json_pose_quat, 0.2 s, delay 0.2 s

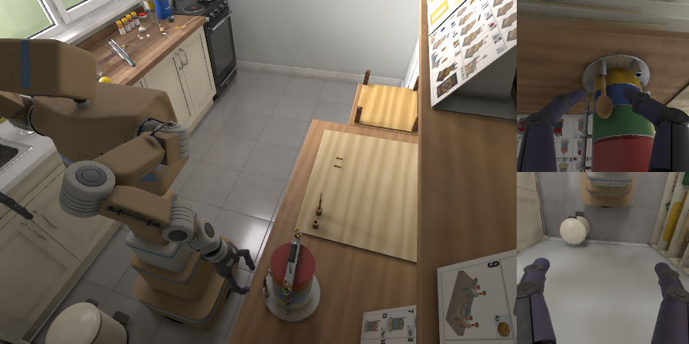R 344 -29 393, 0 0 -100, 0 100 0, 126, tips 0 -74 146, 0 74 147. L 239 566 126, -5 45 -89, -100 -9 0, 47, tips 0 33 146, 0 -31 147. Base. Camera 534 755 957, -62 -26 -74, -31 95 -7
{"right": {"position": [0.344, -0.029, 0.393], "rotation": [0.001, 0.000, -1.000, 0.002], "gripper": 0.126, "thumb": [0.000, -0.074, 0.146], "index": [0.000, 0.074, 0.147]}, "left": {"position": [0.239, 0.566, 0.126], "rotation": [0.157, -0.717, 0.656, 0.175], "gripper": 0.047, "thumb": [0.000, 0.033, 0.146], "index": [0.000, -0.031, 0.147]}, "base": [0.000, 0.000, 0.000]}

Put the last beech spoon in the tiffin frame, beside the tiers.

{"right": {"rotation": [0.000, 0.000, -1.000, 0.002]}, "left": {"position": [0.238, 0.564, 0.137], "rotation": [0.161, -0.713, 0.661, 0.170], "gripper": 0.039, "thumb": [0.000, 0.025, 0.146], "index": [0.000, -0.023, 0.147]}}
